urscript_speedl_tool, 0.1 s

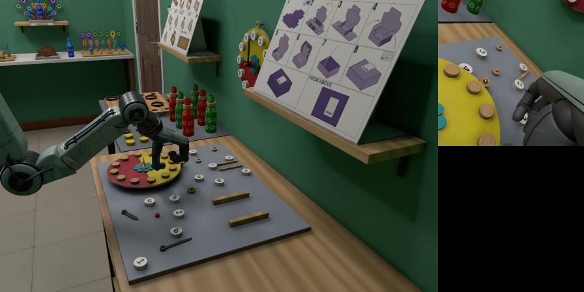R -146 531 995, -1 100 0, 76 0 65, 22, tips 22 28 129, 22 85 130, 8 53 89, -13 48 79. Base. Camera 610, 1 42 91, 100 -2 0

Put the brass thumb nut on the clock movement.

speedl(in_tool([-0.179, 0.034, 0.049, 0.03, -0.03, -1.07]), a=5)
rq_move(212)
set_thumb([0.000, 0.011, 0.001])
set_index([0.000, 0.000, 0.000])
set_middle([0.000, 0.000, 0.000])
set_ring([0.000, 0.000, 0.000])
set_base([0.000, 0.000, 0.00])
